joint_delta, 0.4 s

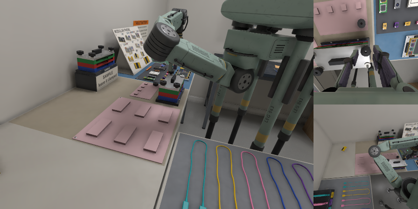R joints 5 108 64 125 -119 -100 93, 326 -325 125, 0 0 -100, -76 -64 0, 40. Torso joints 605. Base. Camera 867 466 381, -45 -76 -46, -88 47 9

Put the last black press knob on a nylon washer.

R486535530458496522378503 B500500500
